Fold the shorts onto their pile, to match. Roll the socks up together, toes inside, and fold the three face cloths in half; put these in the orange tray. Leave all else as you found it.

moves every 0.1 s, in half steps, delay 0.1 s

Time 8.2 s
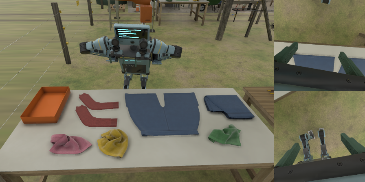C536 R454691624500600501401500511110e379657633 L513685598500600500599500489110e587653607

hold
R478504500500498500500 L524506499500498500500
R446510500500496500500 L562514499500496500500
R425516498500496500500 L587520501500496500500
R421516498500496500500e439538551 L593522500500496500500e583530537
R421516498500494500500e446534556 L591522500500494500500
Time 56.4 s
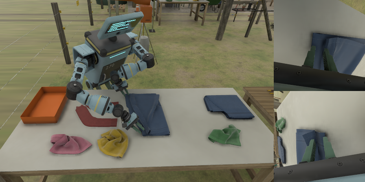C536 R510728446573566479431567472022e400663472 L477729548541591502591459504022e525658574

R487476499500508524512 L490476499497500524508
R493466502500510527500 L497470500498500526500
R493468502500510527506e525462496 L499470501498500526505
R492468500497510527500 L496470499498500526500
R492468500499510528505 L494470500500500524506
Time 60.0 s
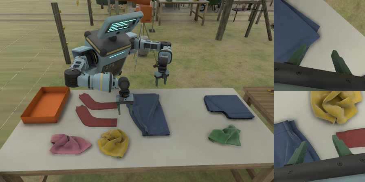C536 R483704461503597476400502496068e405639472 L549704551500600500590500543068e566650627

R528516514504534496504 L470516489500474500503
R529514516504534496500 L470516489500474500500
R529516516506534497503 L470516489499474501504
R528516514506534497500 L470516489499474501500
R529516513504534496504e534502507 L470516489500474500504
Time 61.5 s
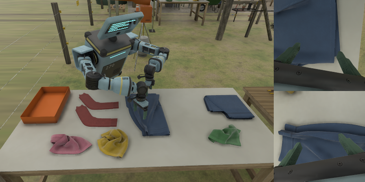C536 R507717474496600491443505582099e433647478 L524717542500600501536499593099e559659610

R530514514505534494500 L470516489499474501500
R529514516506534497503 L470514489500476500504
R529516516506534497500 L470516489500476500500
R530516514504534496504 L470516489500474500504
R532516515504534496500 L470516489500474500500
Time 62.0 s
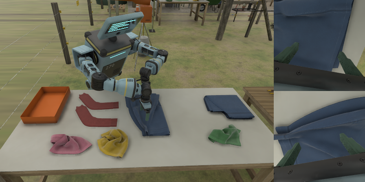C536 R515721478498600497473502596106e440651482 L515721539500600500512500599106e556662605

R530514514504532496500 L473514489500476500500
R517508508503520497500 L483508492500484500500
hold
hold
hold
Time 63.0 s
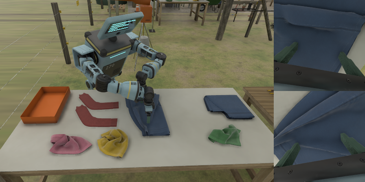C536 R521729481500600500495500600110e446657486 L509729537500600500495500600110e552668601

hold
hold
hold
R487500499 L487500499
R474500498 L474502498
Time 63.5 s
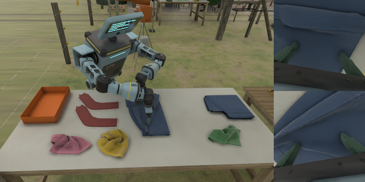C536 R520732481500600500495500600110e445658485 L507732536500600500495500600110e551669600

R469500499 L466502499
R470500500 L467500497
R470500497e474488484 L467500497
R470500497 L469500499
R469500499 L469500499
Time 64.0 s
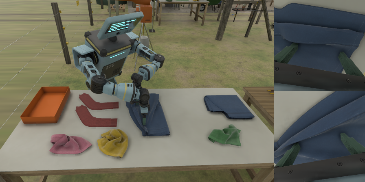C536 R513732480500600500495500600110e438657481 L499732536500600500495500600110e548670597

R469502499 L469502499
R470500497 L467500497
R470500500 L467500497
R470500500 L469500499
R472502499 L469500499
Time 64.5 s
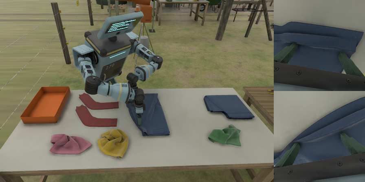C536 R503732480500600500495500600110e429655477 L490732535500600500495500600110e543671592

R483500498 L482500500
R494500500
hold
L500500500
hold
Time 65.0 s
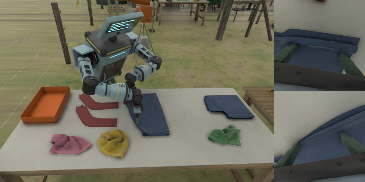C536 R501732480500600500495500600110e427655476 L487732535500600500495500600110e542671590

R499500499 L497500500
R487500499 L487502499
R477500498 L474502498
R472500499 L469500499
R472500499 L469500499
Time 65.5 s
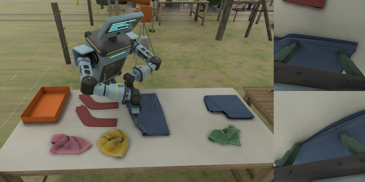C536 R497732480500600500495500600110e423655475 L483732535500600500495500600110e539672588

R472500499 L470500497
R472502499 L467500497
R472502499 L469502499
R472496499 L470498497
R476474500 L480474495
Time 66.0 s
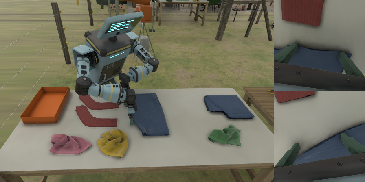C536 R490732479500600500495500600110e417654473 L475732535500600500495500600110e535673585

R482452500 L488450495
R484440499 L494440495
R482442500500498500500 L501444496
R472458499500490500500 L538456500500498500500
R463472499501482501500 L575470506500494500500
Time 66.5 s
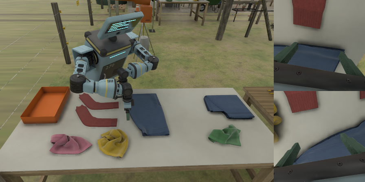C536 R484719479501600500494500600110e409649472 L474719534500600500495500600110e534667582

R460478499500478503500 L595476511500492500500
R460478499499478501500e460482499 L595478511500492500500
R457478496500478500500 L594478509500492500500
R457478496500476500500 L592478508500492500500
R457480499500476500500 L592478508500492500500
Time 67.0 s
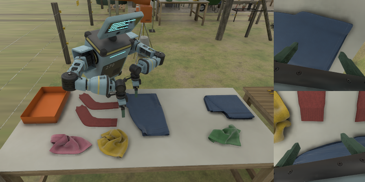C536 R472712478500600500470500596110e395645471 L502712536500600500487500599110e550661597

R460476499500478500500 L594478509500492500500
R460476499501478501500 L594476509500492500500
R459478498501478501500 L594478509501494499500
R459478498500478500500 L592478508501494499500
R460480499499478501500 L587478508500492500500
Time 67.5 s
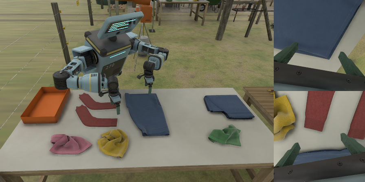C536 R462706478500600500453500588110e386644472 L525706538500600500481500598110e558658607

R476488500 L554486506
R493496499500496500500
hold
hold
hold
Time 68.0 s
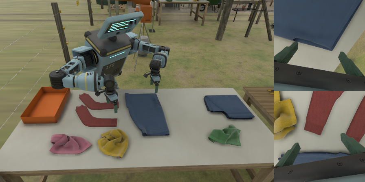C536 R458704477500600500445500584110e380643474 L535704539500600500478500598110e560656612

hold
B500501499
B500503496
B500506493
B500510489
B500514484
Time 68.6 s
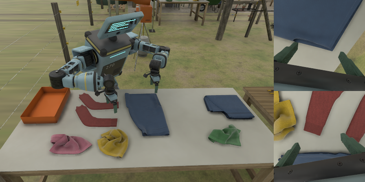C536 R457704478500600500446500584110e379643475 L534704539500600500479500598110e561656612

B499517480
B499520477
B500523474
B500526471
B500528468
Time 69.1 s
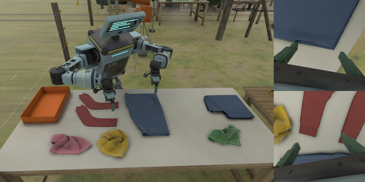C536 R453704484500600500453500588110e376643487 L535704538500600500487500599110e567656609

B500530466
B500532463
B500534461
B500536459
B500537458
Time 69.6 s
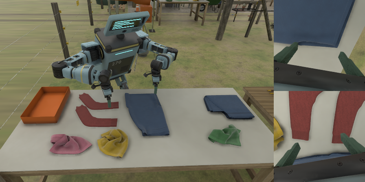C536 R447704494500600500466500594110e371643508 L536704537500600500500500600110e578656602

B500538457
B500538457
B500538456
B501538456
B501538456
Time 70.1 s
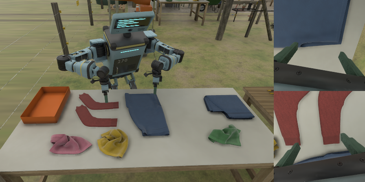C536 R442704509500600500483500599110e370643539 L537704535500600500519500598110e591656590

B500537457
B500536458
B500535460
B500533462
B500532464
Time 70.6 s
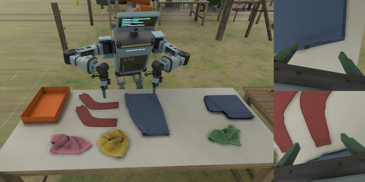C536 R440704521500600500498500600110e372643559 L538704533500600500533500594110e598656581

B500529467
B500527469
B500524472
B500521476
B499518479
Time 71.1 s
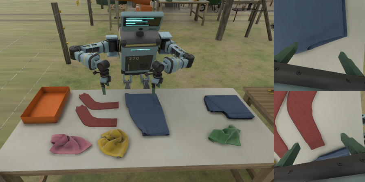C536 R440704533500600500511500599110e378643580 L538704531500600500545500589110e605656570

B499515482
B500512486
B500509490
B500506494
hold
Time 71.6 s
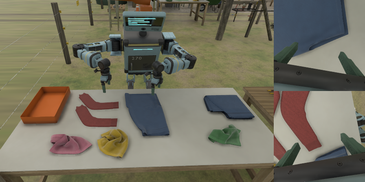C536 R440704537500600500517500599110e380643587 L538704530500600500550500587110e607656567

hold
hold
R532512480500496496495 L502512488502490504495
R568522461500492490490 L504524476502478510490
R581528453500490488500 L506530468502474512500
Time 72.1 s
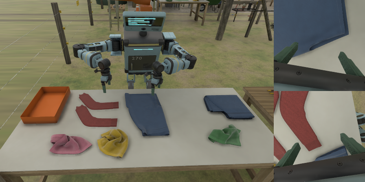C536 R445706535502600500515500599100e385644582 L538706529498600501545500589100e607658567

R579526453498490488495 L504526468502476512495
R575526455498490488500 L502526472502476510500
R575526457500490488495e555510449 L502526472502476510495
R577526455500490488500 L502526470502476512500
R577526455498490488495 L504526470502474512495
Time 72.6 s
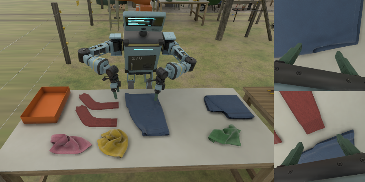C536 R466713522513599501505499600090e400648567 L539713520487599502523501597090e607663568

R577526455498492488500 L504528470502476510500
R575526455498492488495 L502526470500476510495
R575526455498490488500 L502526470500476512500
R572530459498490490500 L504530472502476510500
R546548475 L504548482502486506500
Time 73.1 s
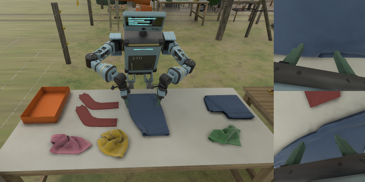C536 R486720511523597501497499600080e413654559 L540720513477597500502501600080e607667568

R514564492500498498500 L500564494500496502500
R498546498 L498546500
hold
hold
L502500502
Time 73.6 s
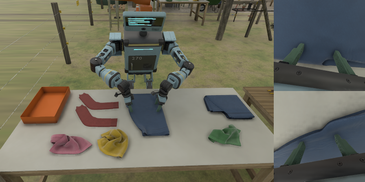C536 R491730508526597502494500600080e420660557 L540730510474597499495500600080e605672569

hold
R500506500 L500506500
R500512500 L500512500
R500516500 L500514500
R500512500 L500514500
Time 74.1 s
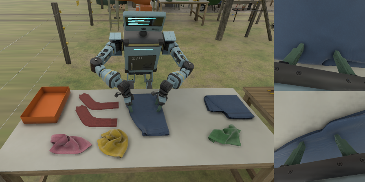C536 R491732508526597502495500600080e420661557 L540732510475597499495500600080e605673569

R500508500
hold
hold
hold
R500504500
R500508500500500500494 L500508500500500500493
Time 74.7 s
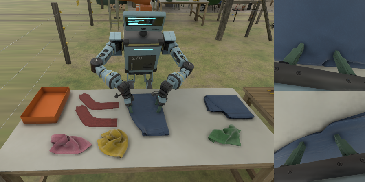C536 R491733508526597502495500600080e421662557 L540732510474597498495500600080e605673569

hold
hold
hold
R500506498500502500493 L500508500502500500494
hold
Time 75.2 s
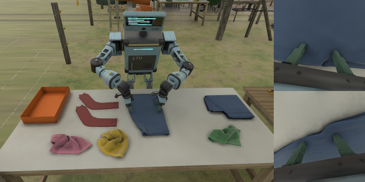C536 R492733508526597502495499600067e421662557 L540732510474597499495500600068e605674569

R498506498498500500500
hold
hold
R500508498500500500494 L500508500500500500494
hold
